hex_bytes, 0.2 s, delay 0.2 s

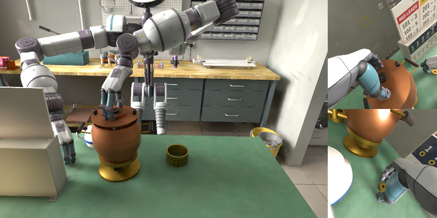R -417 640 815, 0 100 0, 52 0 -86, 46, tips 21 25 153, 29 91 154, 6 91 154. L -183 379 766, -1 100 -1, 22 1 97, 79, tips 20 -6 153, 29 -106 155, 5 -105 154. Base. Camera 1482, 1 43 90, 100 -2 0

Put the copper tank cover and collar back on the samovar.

8008008008008008009E180080080080080080080080080080080080080080080075F800800800800800800800800800800800800
